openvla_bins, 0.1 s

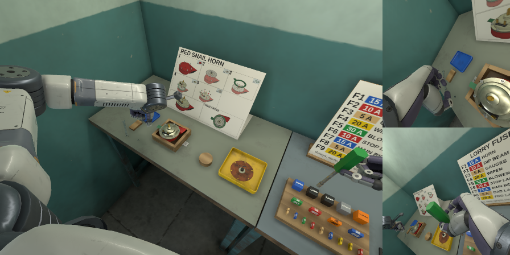R 374 94 431, -83 -13 54, 48 -65 59, 11, tips 15 28 124, 15 64 125, 7 45 63, -10 43 56, -22 42 51. L -195 -20 759, -18 74 65, 57 62 -55, 5, tips 18 -32 107, 18 -62 108, 6 -43 74, -10 -40 66, -21 -39 59. Base. Head 24 48. Camera 644, 0 -67 -74

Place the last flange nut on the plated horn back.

128 128 128 128 128 128 0 128 128 128 128 128 128 128 128 128 128 128 128 128 128 128 120 137 135 128 139 140 16 128 128 128 128 128 128 128 128 128 128 128 128 128 128 128 128 128 128 128 128
